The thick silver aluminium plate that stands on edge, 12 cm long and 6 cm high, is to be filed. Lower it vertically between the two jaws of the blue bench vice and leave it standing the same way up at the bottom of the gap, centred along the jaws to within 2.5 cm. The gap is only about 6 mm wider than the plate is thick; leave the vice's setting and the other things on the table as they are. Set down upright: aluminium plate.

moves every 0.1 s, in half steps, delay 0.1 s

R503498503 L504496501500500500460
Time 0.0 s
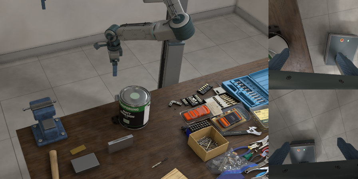C540 R364777790500600500481500598110e448754807 L487785635500600500481500598110e566698603

L501498493500500500460
L494500479500498500460
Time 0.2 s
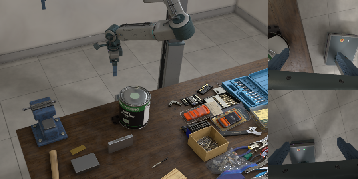C540 R364777790500600500481500598110e448754807 L487785635500600500481500598110e566698603

L484504453500496500460
L473510426500494500463
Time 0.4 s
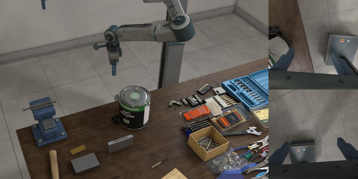C540 R364777790500600500481500598110e448754807 L486786633500600500481500598076e567700603

L464514402500492500500
L460518391499492502500
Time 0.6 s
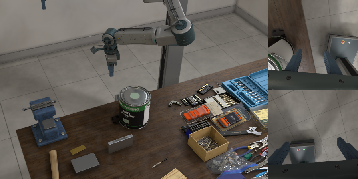C540 R364777790500600500481500598110e448754807 L483787626500600500479500598050e568706605

L461520384499492502500
R500498503 L465522380497490500500
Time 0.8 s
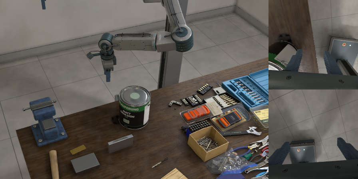C540 R364777790500600500481500598110e448754807 L479788616500600501477499597050e569716607

L472524378498490499500
L479526378498490499500
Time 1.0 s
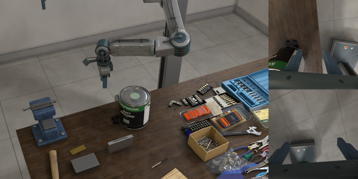C540 R364777790500600500481500598110e448754807 L476790606500600501474499597050e567724609

L490528377497490500500
L503530375497488500500
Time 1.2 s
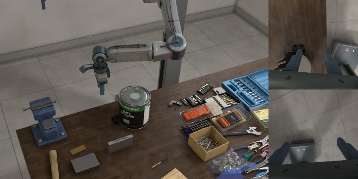C540 R364777790500600500481500598110e448754807 L474793595501600501471499596050e564731612

L519532378497488500500
L534534380499488502500
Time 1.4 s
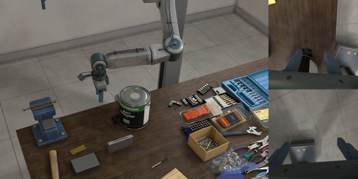C540 R364777790500600500481500598110e448754807 L473796584501600501468500595050e560734613

L554534389497488500500
L569534396497488500500
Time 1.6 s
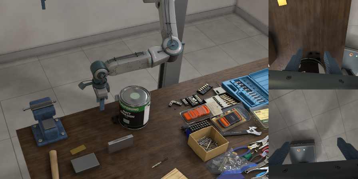C540 R364777790500600500481500598110e448754807 L476799574500600501464499593050e558735613

L585534407497490500500
L598534420497490500500
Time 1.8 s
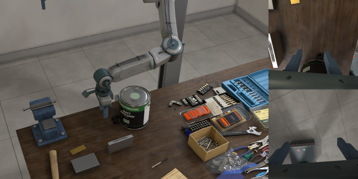C540 R364777790500600500481500598110e448754807 L481803565500600501461499592050e558734613

L609532432497492500500
L615530443497492500500
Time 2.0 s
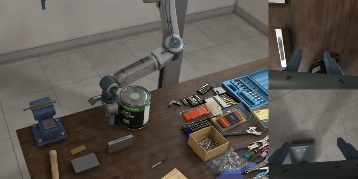C540 R364777790500600500481500598110e448754807 L490806558500600501459500591050e560732612

L616528454499492502500
L614526462500492500500
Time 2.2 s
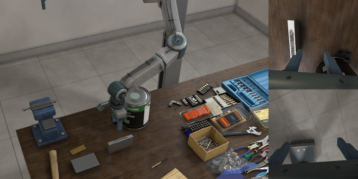C540 R364777790500600500481500598110e448754807 L499809552500600500457500590050e563728610

L598520472
L576514480498496499500
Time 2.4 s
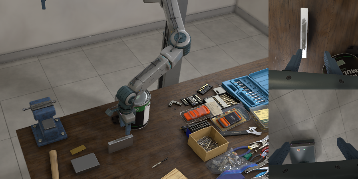C540 R364777790500600500481500598110e448754807 L509812549500600500455500589050e567724609

L546508489
L524502496
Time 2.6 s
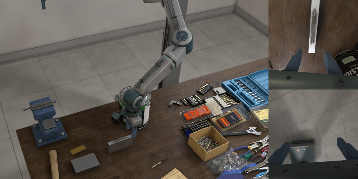C540 R364777790500600500481500598110e448754807 L515813547500600500454500589050e570721609

hold
hold
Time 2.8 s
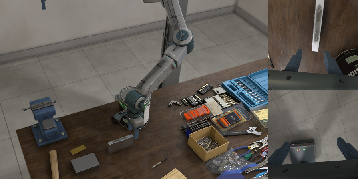C540 R364777790500600500481500598110e448754807 L516814546500600500453500589050e570720609

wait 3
L502494504
L503492505
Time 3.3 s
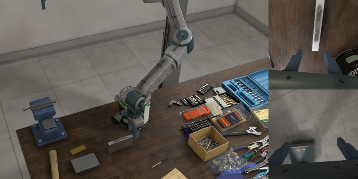C540 R364777790500600500481500598110e448754807 L516814546500600500453500589050e570720609

L505492507
hold
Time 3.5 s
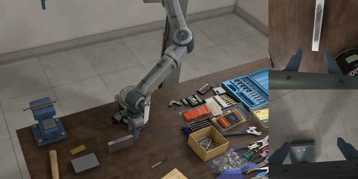C540 R364777790500600500481500598110e448754807 L516814546500600500453500589050e571720609

hold
hold
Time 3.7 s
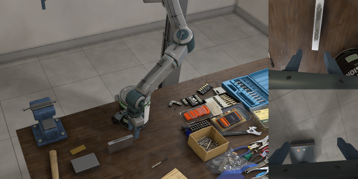C540 R364777790500600500481500598110e448754807 L517813546500600500453500589050e571719609

L496506505
L493520505
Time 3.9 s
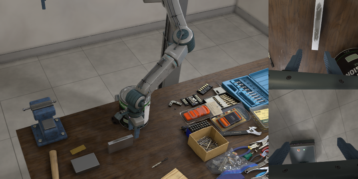C540 R364777790500600500481500598110e448754807 L517813546500600500453500589050e571719609

L492534506
L496540505
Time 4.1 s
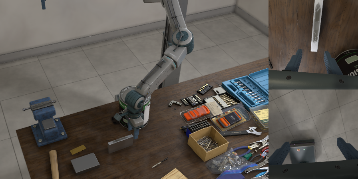C540 R364777790500600500481500598110e448754807 L516816547500600500453500589050e570721609

L499540504
L500536503
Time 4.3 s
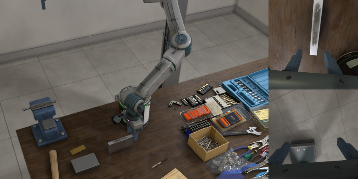C540 R364777790500600500481500598110e448754807 L515819547500600500453500588050e569726611

L500522503
hold
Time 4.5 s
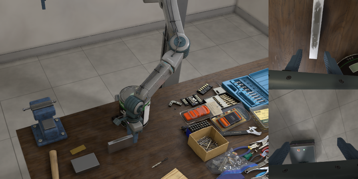C540 R364777790500600500481500598110e448754807 L515823547500600500453500589050e567730612

hold
L503496503500500500460
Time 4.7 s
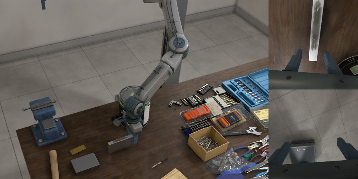C540 R364777790500600500481500598110e448754807 L515824547500600500453500588050e567732613

L503496503500500500460
L503496503500498500460
hold
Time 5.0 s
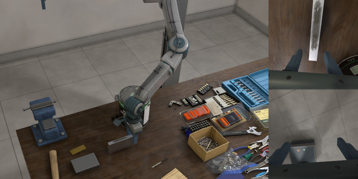C540 R364777790500600500481500598110e448754807 L515824547500600500453500588050e566732613

L502496504500500500471
hold
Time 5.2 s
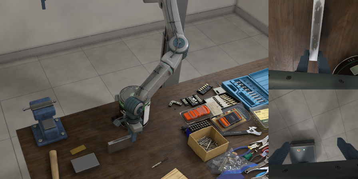C540 R364777790500600500481500598110e448754807 L515824547500600500453500588016e566732613

hold
hold
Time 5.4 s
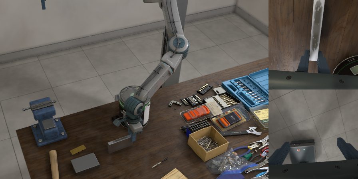C540 R364777790500600500481500598110e448754807 L515824547500600500453500588017e566732613

hold
hold
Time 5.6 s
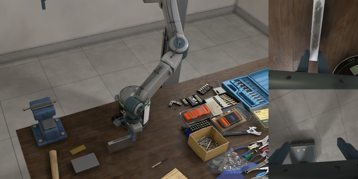C540 R364777790500600500481500598110e448754807 L515824547500600500453500588017e566732613

hold
L495480503
L483462504
L461440509
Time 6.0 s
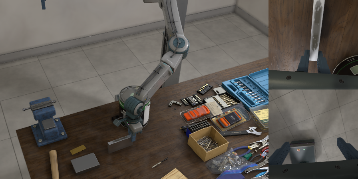C540 R364777790500600500481500598110e448754807 L515824547501600500453500588017e567732613

L442426517
L415424528
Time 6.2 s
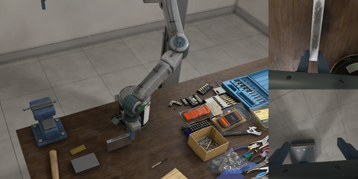C540 R364777790500600500481500598110e448754807 L513820547501600500453500588017e567730612

L392430535
L380442541
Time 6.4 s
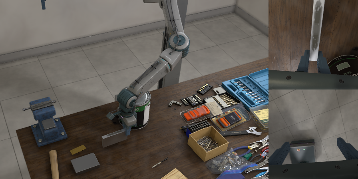C540 R364777790500600500481500598110e448754807 L506814549501600500453500588017e566727611

L373448543
L372452544500502503500
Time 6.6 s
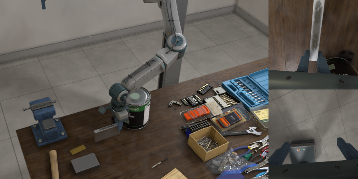C540 R364777790500600500481500598110e448754807 L496809553501600500453500588017e562730611

L372450544
L374450546
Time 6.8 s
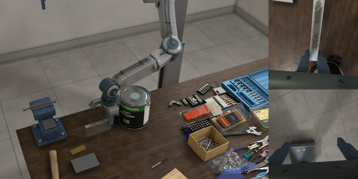C540 R364777790500600500481500598110e448754807 L485805557501600500453500588017e555735613

L375450544
L374452546497502503500
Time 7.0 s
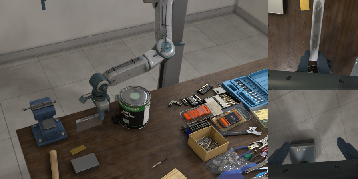C540 R364777790500600500481500598110e448754807 L474801560501600501454500589017e547739615

L372454547
L373458550
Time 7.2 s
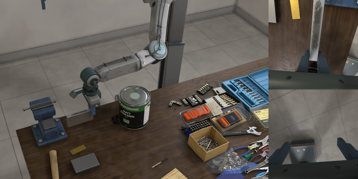C540 R364777790500600500481500598110e448754807 L463797564501600501454500589017e537743617

L373464553
L375470557
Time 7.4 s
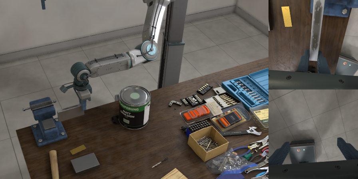C540 R364777790500600500481500598110e448754807 L452794568500600500454500589017e527745621

L374476561499502502500
L379482564
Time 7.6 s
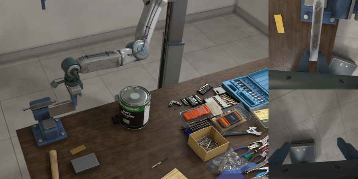C540 R364777790500600500481500598110e448754807 L441792573500600500454500589017e516746625

L386488562
L410492552
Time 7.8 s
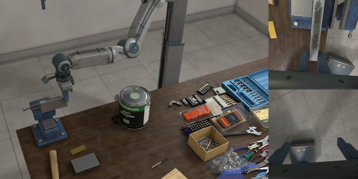C540 R364777790500600500481500598110e448754807 L431791578500600500455500589017e505746630

L434492539
L466494522
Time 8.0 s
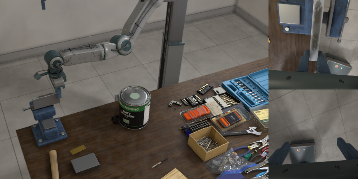C540 R364777790500600500481500598110e448754807 L421791584501600500455500589017e497744634

hold
hold
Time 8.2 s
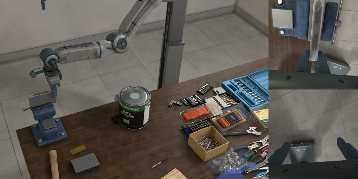C540 R364777790500600500481500598110e448754807 L417791586500600500455500589017e493743637

hold
hold
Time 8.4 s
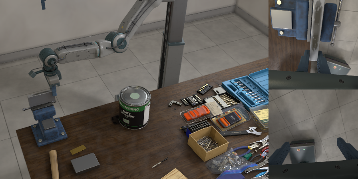C540 R364777790500600500481500598110e448754807 L417791586500600500455500589017e493743637

L502502504
L502510504
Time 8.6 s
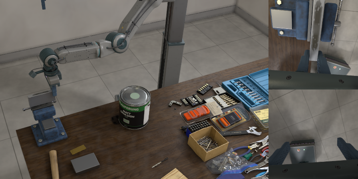C540 R364777790500600500481500598110e448754807 L417791586500600500455500589017e493743637

L503520503
L503524503
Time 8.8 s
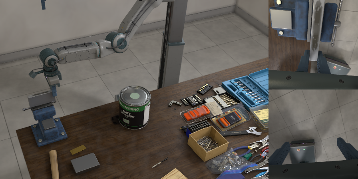C540 R364777790500600500481500598110e448754807 L417792586500600500455500589017e493744637

L503530503
L503536503
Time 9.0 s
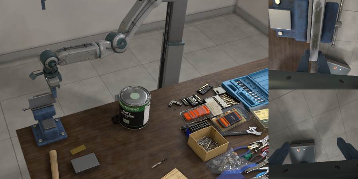C540 R364777790500600500481500598110e448754807 L417795586500600500455500589017e493744637

L502542504
L502544504
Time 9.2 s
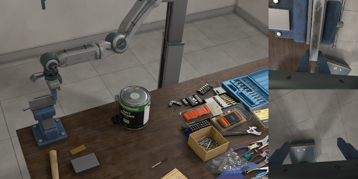C540 R364777790500600500481500598110e448754807 L417798586500600500455500589017e492744638

L502538504
L503526503
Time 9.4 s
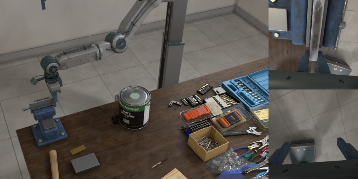C540 R364777790500600500481500598110e448754807 L417803586500600500455500589017e492745639

L503516503
L503510503
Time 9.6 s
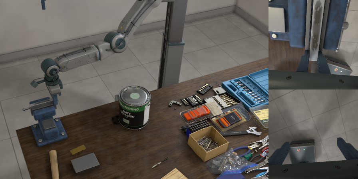C540 R364777790500600500481500598110e448754807 L417806586500600500455500589017e491745639

hold
L502498504
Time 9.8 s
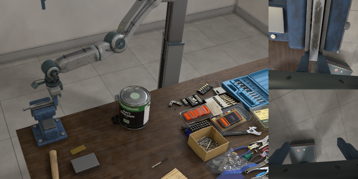C540 R364777790500600500481500598110e448754807 L417808586500600500455500589017e491745639

L502498504499500502500
hold
